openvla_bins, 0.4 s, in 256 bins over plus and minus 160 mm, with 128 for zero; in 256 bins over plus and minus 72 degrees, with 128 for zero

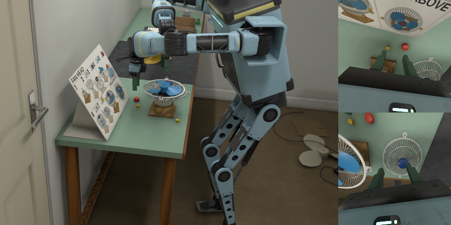R -23 -224 2150, -6 88 48, -24 -48 85, 60. L -157 -127 2052, -6 88 48, 14 -46 87, 45. Base. Camera 991, 6 -87 -48

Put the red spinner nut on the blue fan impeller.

144 136 158 131 77 100 138 130 137 167 128 126 127 105 128 128 128
